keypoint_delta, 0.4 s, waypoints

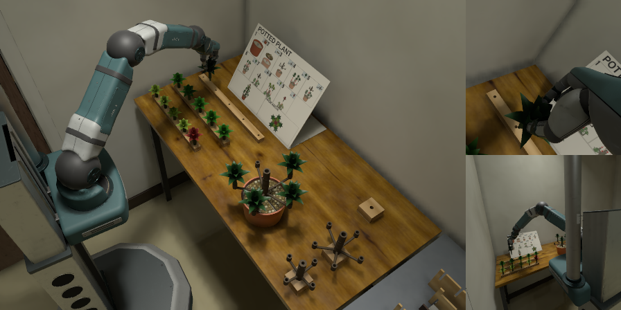R -95 1051 1327, -9 99 7, 60 -1 80, 16, tips 15 25 124, 16 67 125, 6 45 63. Base. Camera 1976, 0 77 64, 100 0 0

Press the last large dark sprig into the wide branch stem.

R550462362508500516495500486t505541482i507459479m500500500 B500500500
